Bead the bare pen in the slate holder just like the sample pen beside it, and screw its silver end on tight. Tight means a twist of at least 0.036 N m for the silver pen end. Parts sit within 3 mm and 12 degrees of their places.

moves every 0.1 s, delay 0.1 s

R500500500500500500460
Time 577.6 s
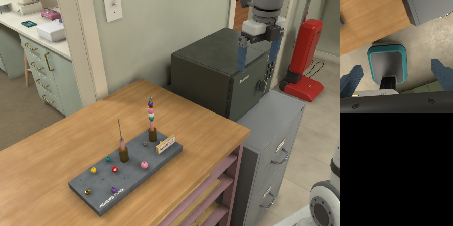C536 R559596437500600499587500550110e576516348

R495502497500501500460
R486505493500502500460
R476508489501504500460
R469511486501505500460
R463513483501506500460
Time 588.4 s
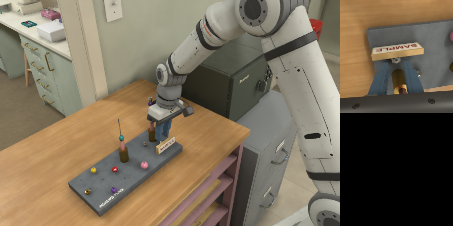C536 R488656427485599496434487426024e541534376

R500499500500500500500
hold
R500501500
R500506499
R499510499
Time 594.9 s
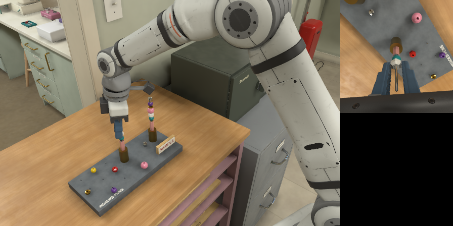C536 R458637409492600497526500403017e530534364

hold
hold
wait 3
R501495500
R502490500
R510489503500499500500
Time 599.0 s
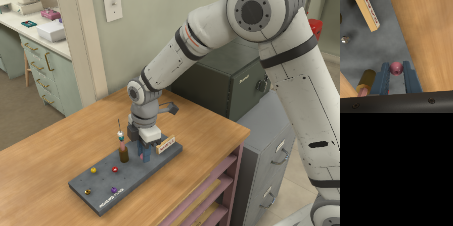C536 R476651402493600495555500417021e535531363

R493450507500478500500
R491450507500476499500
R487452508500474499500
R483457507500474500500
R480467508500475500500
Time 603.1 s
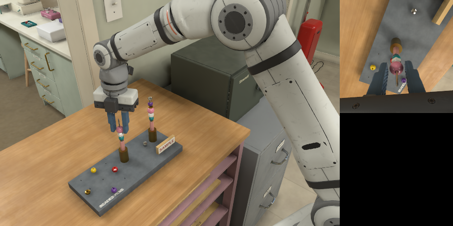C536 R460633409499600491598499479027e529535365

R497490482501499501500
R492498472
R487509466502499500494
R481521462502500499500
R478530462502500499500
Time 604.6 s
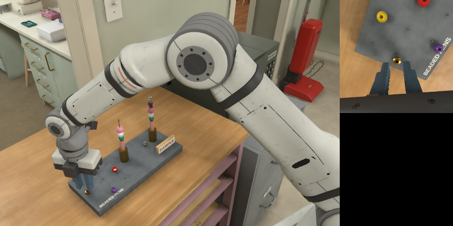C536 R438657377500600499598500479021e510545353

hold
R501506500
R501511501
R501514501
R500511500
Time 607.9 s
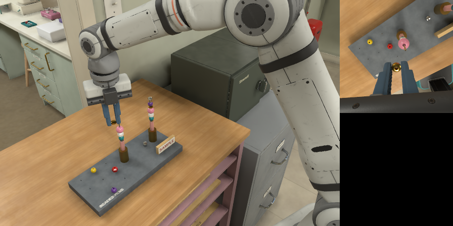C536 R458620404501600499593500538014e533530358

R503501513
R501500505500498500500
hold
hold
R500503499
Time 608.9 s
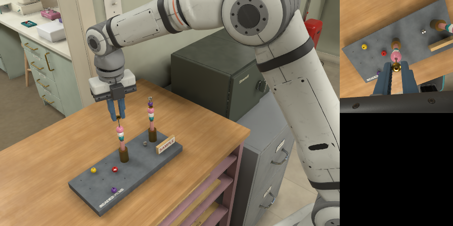C536 R460622409501600499588500547014e532531361

R501511500
R500510500
R500509500
R500507500
R500505500
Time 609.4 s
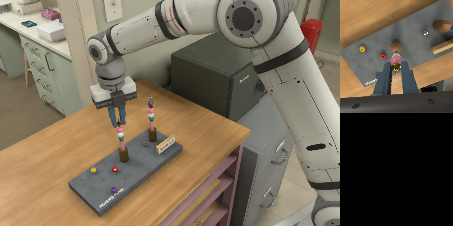C536 R460628409501600499589500547014e531533362

R500503499
hold
hold
hold
R500500500500499500510
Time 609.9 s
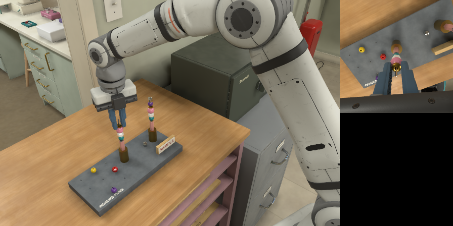C536 R460629409501600499589500547014e530533362

R500500500500499500508
hold
hold
hold
hold
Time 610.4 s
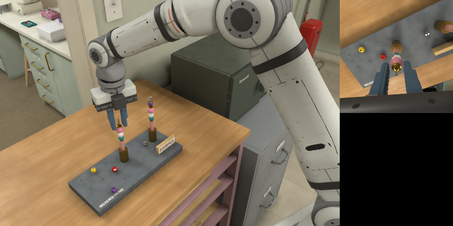C536 R460629409501600499588500547022e530533362

R500495500
R501491499
R505491494500501500500
R508496487
R508506480500501500500
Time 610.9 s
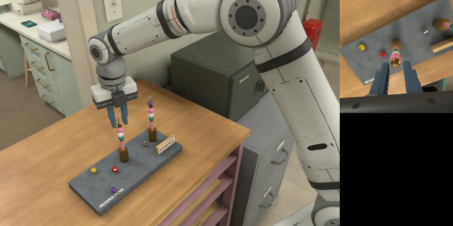C536 R461626408501600499589500547022e532532361

R504514475
R500524471
R497530469
R494535468
R492536468
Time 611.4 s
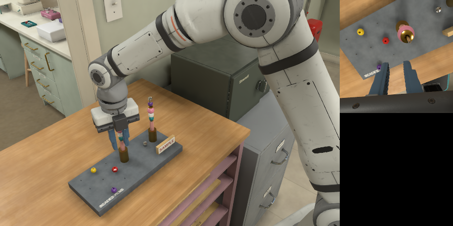C536 R462637394501600500589500546022e532530356

R491536470
R491533473500499501500
R492529477
R493523481
R496513489
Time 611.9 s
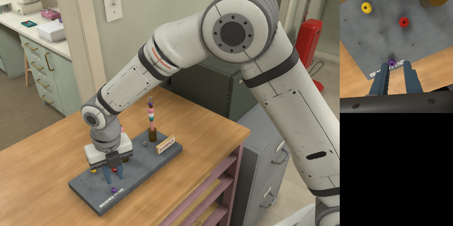C536 R458654380500600500588500547022e523534353

R498504496
R500500500
hold
R500501500
R500506501
R500512501
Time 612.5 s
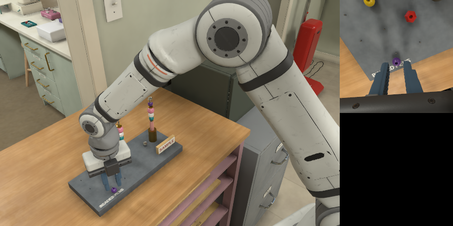C536 R457656378500600500588500547022e521536352

R500514501
R500511500
R501507500
R500504500
hold
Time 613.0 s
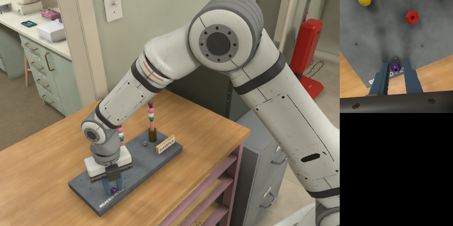C536 R457662378500600500588500547022e519538354

hold
R500500500500500500489
hold
hold
hold
hold
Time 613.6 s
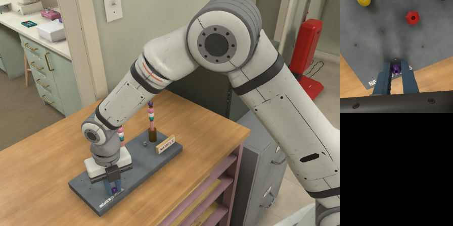C536 R457662379500600500588500547015e518538354

hold
R500495500
R501488500
R503477505500497500500
R505467511500493500500
R506458518500490500500
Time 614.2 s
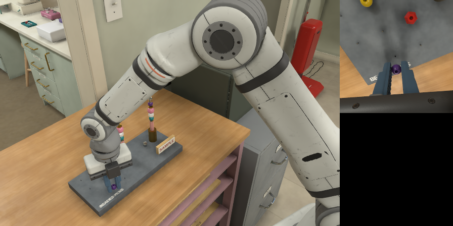C536 R457658379500600500588500548015e521536353

R507453521500489499500
R508450525500487499500
R507450527500486499500
R506453529500485499500
R504457530500485499500
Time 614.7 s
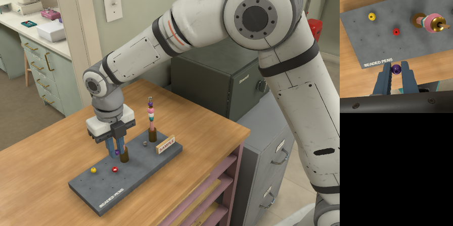C536 R460634391500600499576500565015e532529354

R502466531500485500500
R500475531501486500500
R497488528501488500500
R495498523500491500500
R496502514500495500500
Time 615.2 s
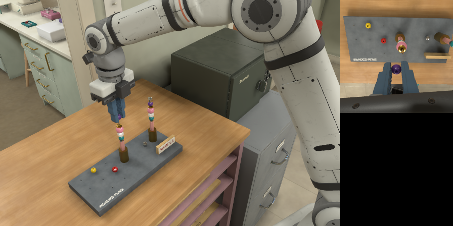C536 R461618406501600500557500582015e534529358

hold
R500499500
hold
hold
R500503500
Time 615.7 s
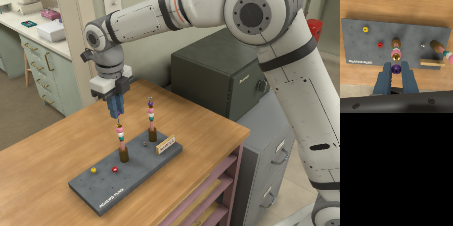C536 R460619409501600500553500585015e533531360

R500505499
R500508499
R500510500500500501500
R500511500
R500511500
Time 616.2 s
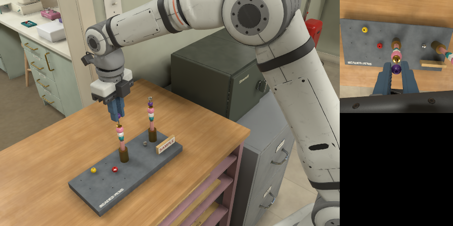C536 R460622409500600500553500585015e532531361

R500510500
R500508500
R500505500
R500503500
hold
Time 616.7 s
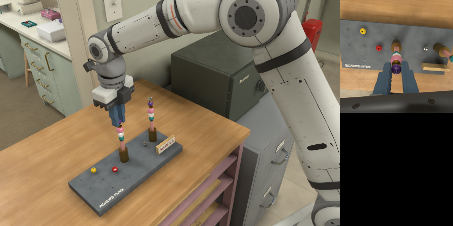C536 R460626409500600500553500585015e531532361

hold
hold
R500500499500500500510
R500500499500500500506
hold
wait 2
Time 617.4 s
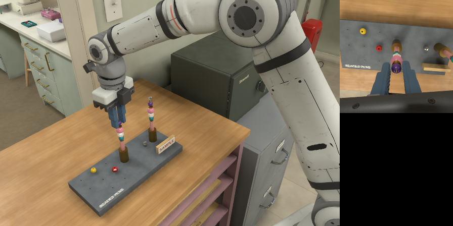C536 R460627409500600500553500585021e531532361

hold
hold
hold
R500495500
R501490500500499500500
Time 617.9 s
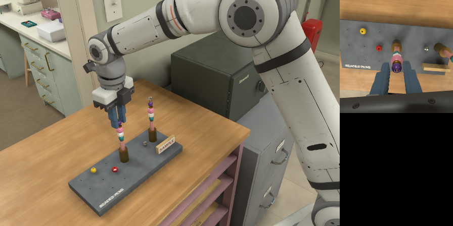C536 R460627409500600500553500585021e531532361

R507489497499493499500
R514493494498487498500
R519502496497482497500
R520513503498479496500
R518526512498476495500
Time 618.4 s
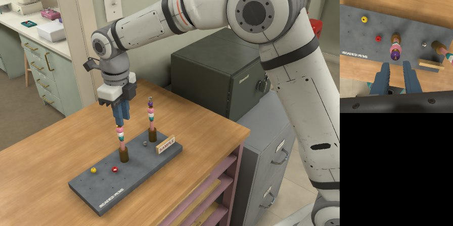C536 R464624408502600498539501592021e534530360

R516534518499476495500
R514539522499476495500
R512541524500478495500
R508541523501480496500
R505538520501483496500
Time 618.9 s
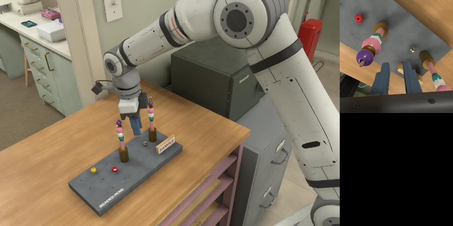C536 R472641417512599498498502600021e529536368

R504531516502487496500
R502524513502491497500
R501514507501495498500
hold
hold
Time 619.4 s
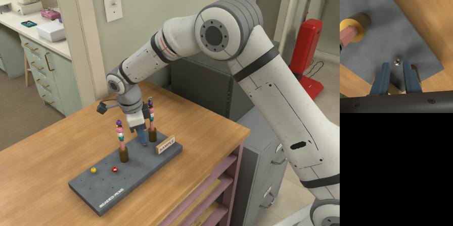C536 R474656425517598503477501597021e523544375

hold
hold
R501505500
R502511500
R503513500
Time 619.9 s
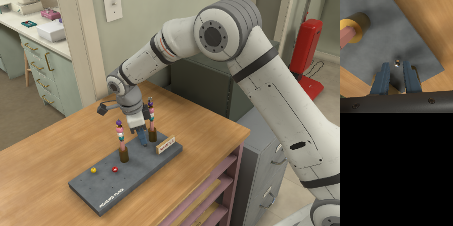C536 R474657425517598503477501597021e523545375

R502511500
R501507500
R501504500
hold
hold
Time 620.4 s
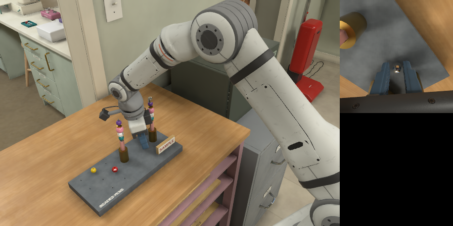C536 R475661425518598503477501597021e522546376

R500500500500500500489
hold
hold
R500499500
hold
hold
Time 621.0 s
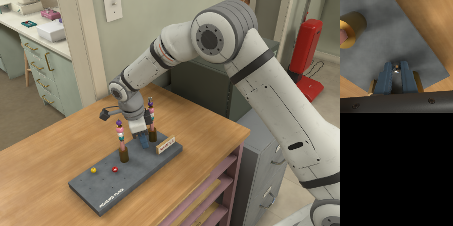C536 R475661425518598503477501597013e522547376

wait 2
R499495500
R498489500500499500500
R494477501500493501500
R490468501500486501500
R487458500500478500500
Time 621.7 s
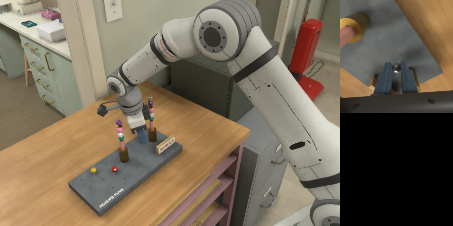C536 R473655425516599504471501596013e523545375

R486454497500472500500
R486451493500467500500
R486451488500464500500
R486453483500462500500
R487458481500461500500
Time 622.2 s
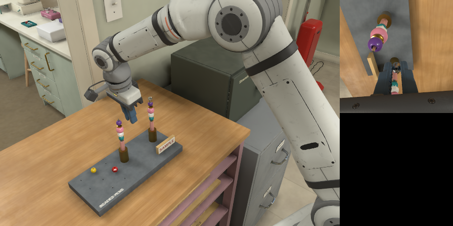C536 R466631422512599512425501566013e528536366

R488465479500462500500
R489474479500465500500
R491486480500470500500
R493495483500476500500
R496500489500486500500
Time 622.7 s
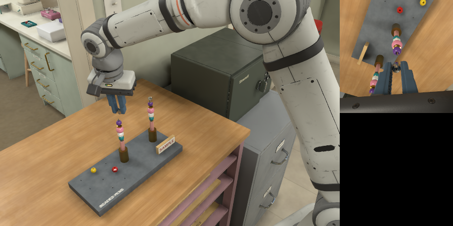C536 R461618411502599517401500511013e534529357

hold
hold
hold
R500501500
R500503500
R500505500
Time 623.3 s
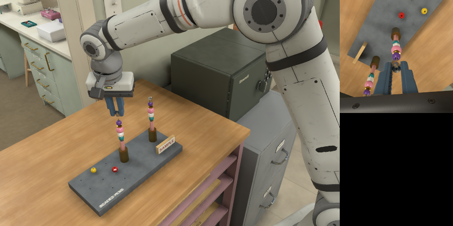C536 R460618409501599517400500503013e535528355

R500506500
R500506500
R500506500
R500505500
R500504500
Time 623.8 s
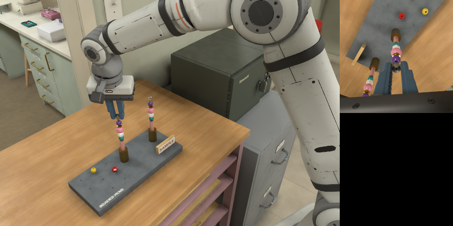C536 R460621409501599517400501503013e534529356

R500503500
hold
R500501499
hold
R500501500
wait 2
R500501500500512500500
